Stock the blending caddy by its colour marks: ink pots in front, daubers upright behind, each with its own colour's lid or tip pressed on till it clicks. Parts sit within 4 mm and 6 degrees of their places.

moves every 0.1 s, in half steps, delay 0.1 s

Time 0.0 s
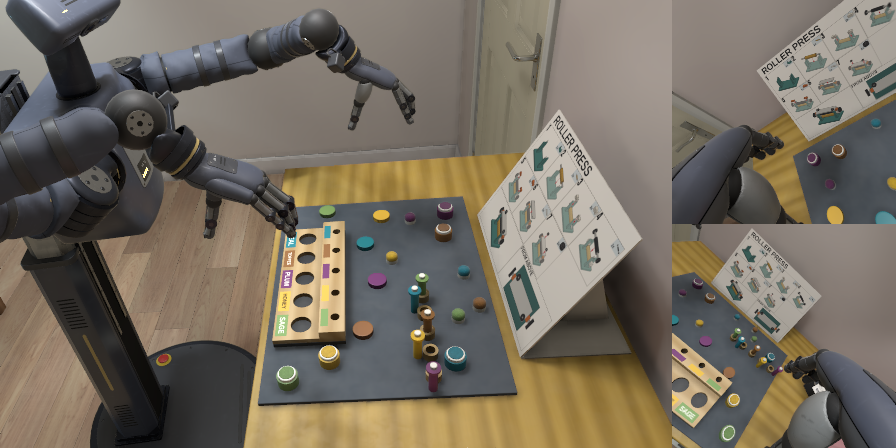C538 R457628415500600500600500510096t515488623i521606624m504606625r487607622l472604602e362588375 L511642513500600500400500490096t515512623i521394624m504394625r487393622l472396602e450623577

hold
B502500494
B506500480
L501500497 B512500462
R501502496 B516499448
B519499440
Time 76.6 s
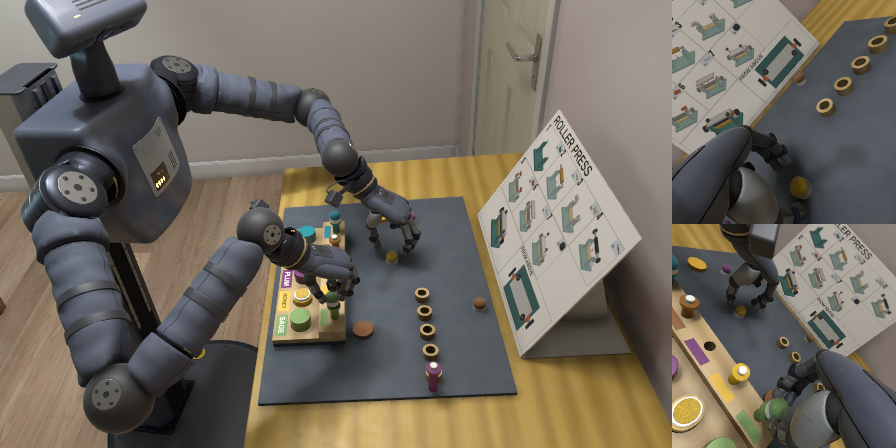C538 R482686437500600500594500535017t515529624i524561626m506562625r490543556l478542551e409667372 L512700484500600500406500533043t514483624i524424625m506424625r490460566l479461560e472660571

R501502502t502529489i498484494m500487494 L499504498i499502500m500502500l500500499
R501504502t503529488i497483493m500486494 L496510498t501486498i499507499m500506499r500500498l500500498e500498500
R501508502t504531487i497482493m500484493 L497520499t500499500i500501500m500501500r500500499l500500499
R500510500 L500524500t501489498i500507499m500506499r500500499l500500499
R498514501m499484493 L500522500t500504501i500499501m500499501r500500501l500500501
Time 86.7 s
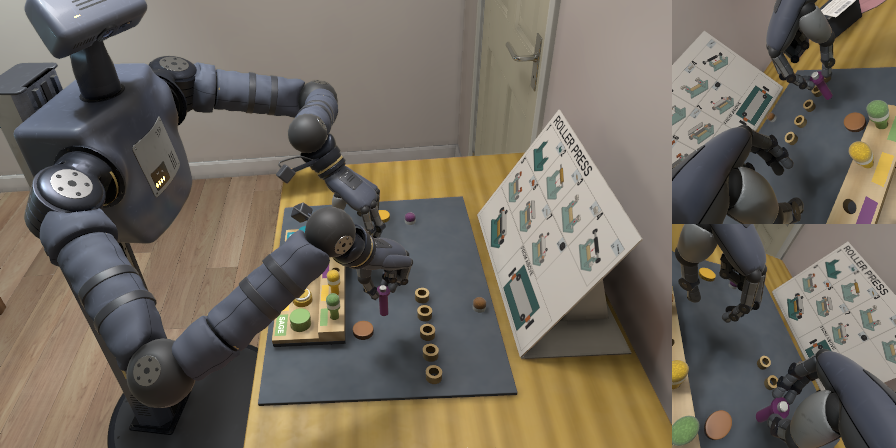C538 R502680435500600500576500565017t516531624i524562625m506564624r490543556l478541551e424663379 L498682476500600500415500553034t515478624i524429625m507429625r490459565l478461558e475652570

R459500568500490500500 L554522582500488500500e476504569
R460502570500490500500 L554524582500486500500r500501501e475504560
R460506570500490500500 L554526579502486499500e474502555
R460508567501490502500 L554528579502488499500e475498553
R461510564501490502500 L553530577500488500500
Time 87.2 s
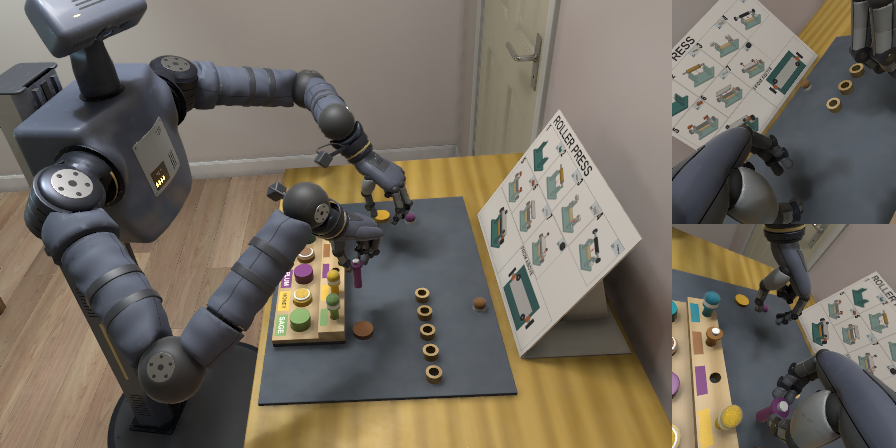C538 R491680454500600500569500572017t516531624i524562625m506564624r490543556l478541551e427667384 L513688498500600500410500543033t515477624i524429625m506429625r490460566l478461560e468653587

R463510560500490500500 L549536575500488500500
R469514551500492500500 L543536565500490500500
R476516540501494502500 L535536553500492500500
R485516522 L524530532500494500500
R494514509500498500500 L512522514
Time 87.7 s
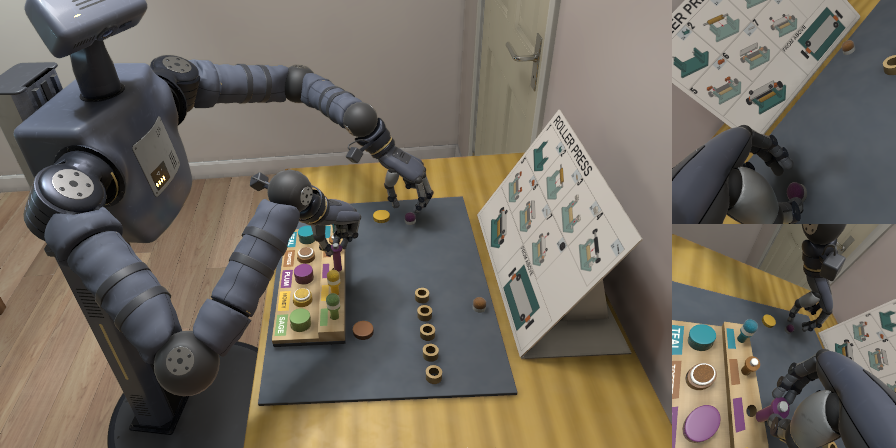C538 R483684468500600500564500577017t516531624i524562625m506564624r490543556l478541551e429670388 L525698516499600500406499534033t515477624i523429625m506429625r490460566l478461560e463655595

R498508504 L503510505
hold
hold
L500500500
hold
R500500500502500499500 L499502498
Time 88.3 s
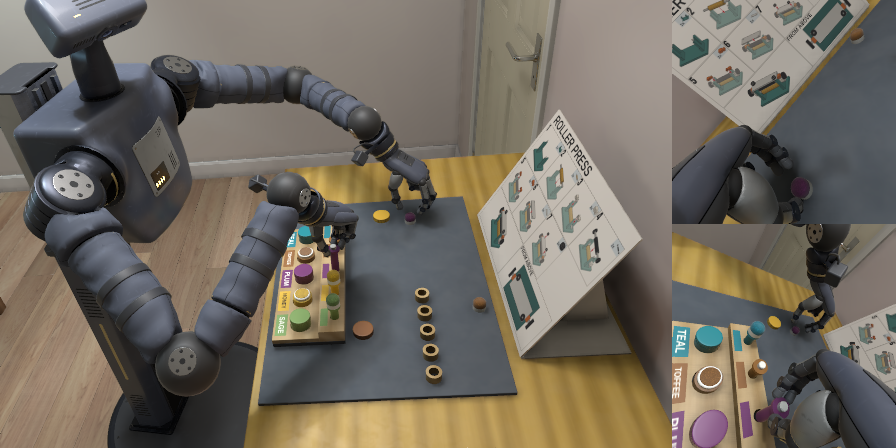C538 R482685469500600500563500577017t516531624i524562625m506564624r490543556l478541551e429671389 L526700517500600500406500534033t515477624i523429625m506429625r490460566l478461560e462655595

R498502501503500498500 L497504499
R498506501 L496506498
R498510501 L497508499
R498512501 L499510498
R500510500 L500510500
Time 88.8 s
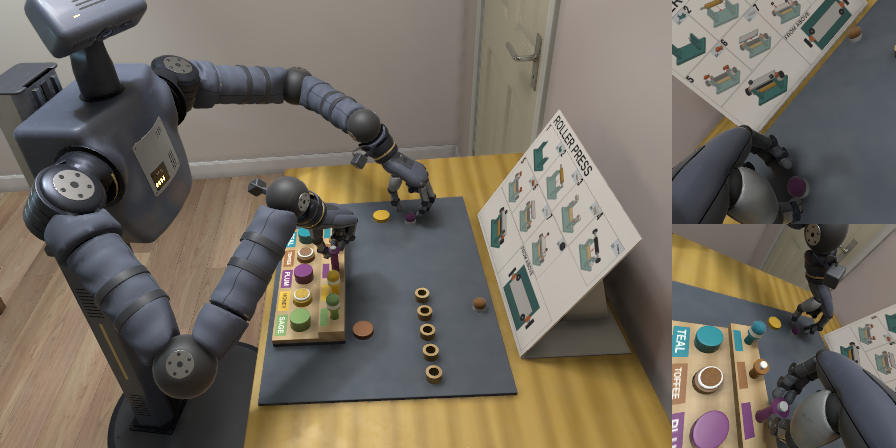C538 R482687469501600501563499577017t516531624i524562625m506564624r490543556l478541551e428672388 L525702517500600500406500533033t515477624i523429625m506429625r490460566l478461560e462656595

R500508500t501517495m500492497 L500510500
R500508500 L500512500
R500508500 L500512500
R500508500 L500510500
R500510500 L500508500
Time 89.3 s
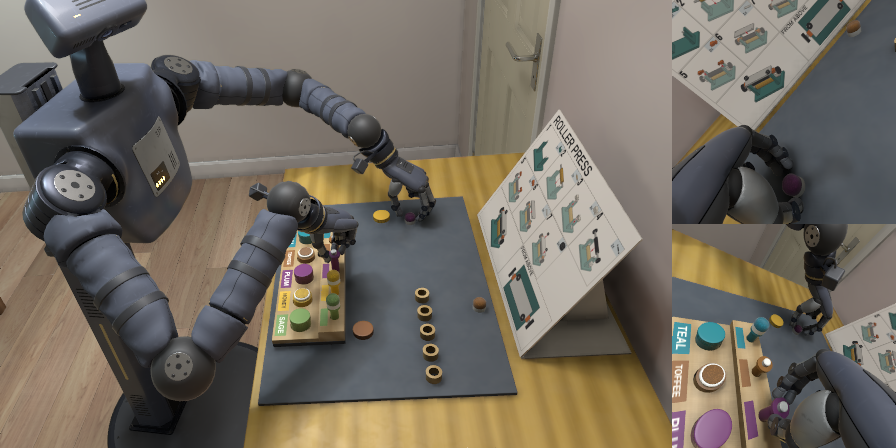C538 R482690469501600501563499577017t515531624i524562625m506564625r490543556l478541551e427673388 L525705517500600500406500534033t515477624i523429625m506429625r490460566l478461560e461657595

R499512498 L499506498
R499512498 L497504499
R500510500 L498502501
R500510500
hold
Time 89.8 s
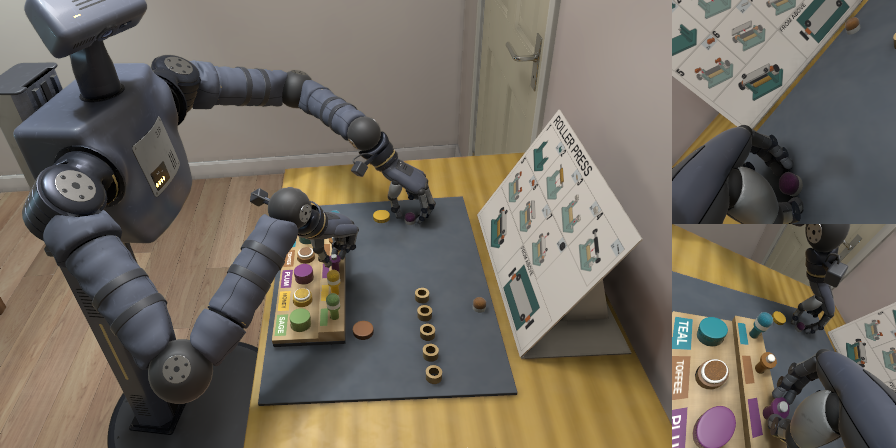C538 R482693469501600501563498577017t515531624i524562625m506564625r490543556l478541551e425674388 L525706517500600500406500534033t515477624i523429625m506429625r490460566l478461560e461658595

R500504500
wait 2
R500502500t501515496i499493498m500493498 Lt500499500i500502500m500503500
Rt500506498i500497499m500497499 Lt500496500i500504500m500505500
R500500500t500499500i500501500m500501500 Li500504500m500505500
R500498500t500498500i500502500m500502500 Lt499496500i500504500m500505500
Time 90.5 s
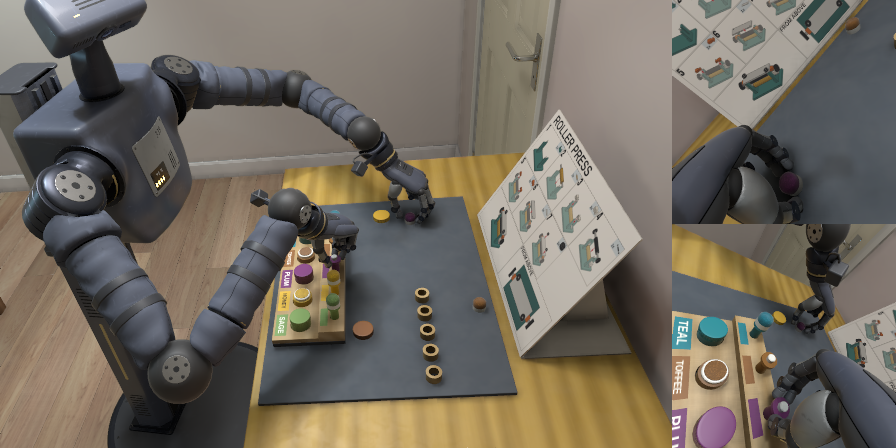C538 R482693469501600501563498577018t515530624i524562625m506564625r490543556l478541551e425674388 L525706517500600500406500534028t516475624i523432625m506433626r490460566l478461560e461658595

R500494500t500497500i499503500m500503500 Lt499497500i500504500m500505500
R500486500t500497500i500504500m500504500 Lt500497500i500504500m500505500
R499472498t500490500i500511500m500510500r500499504l500500502 Lt500497500i500504500m500506499
R499460496501498502500t500489500i500512500m500510500l500499503 L500498500t500501500i500505500m500500499
R505450485501496502500r500498507l501498506 L499488498t500499500i500501500m500501499
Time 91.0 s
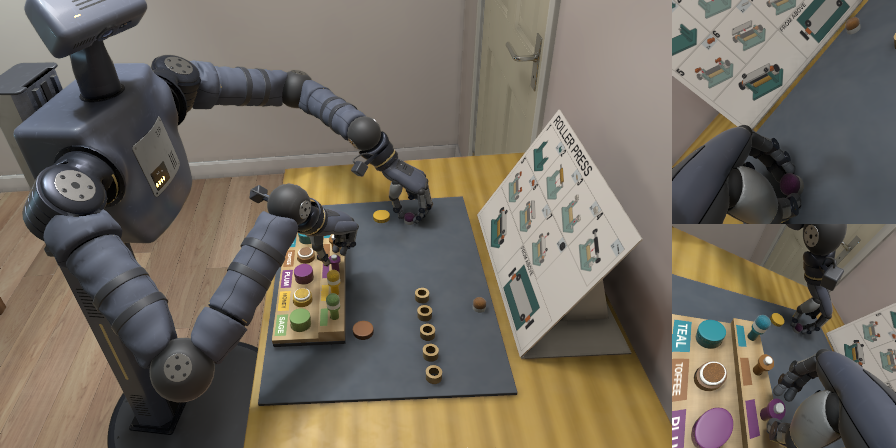C538 R482688469501600501563499577034t515523624i524571625m506573625r490542558l478541552e428672388 L525706517500600500406500534020t515473624i524437625m506439626r490460566l478461560e461658595

R512444471500492500500 L496476493t501491498i500502499m500504499r500499498l501500499
R519454452500486500500i500502500r500501503l500500503 L481458479500504500500t502482495i499505498m500508497r500500497l501500497
R523472437500482500500r500500502l500500502 L465446461500508500500t501485496r500500497
R526492430498480501500r500500502l500500502 L450446442502512499500i499507498m500508497r500500497l501500497e520482482
R525508429497480499500r500499502 L439452430500514500500r500500497l501500498e525484472
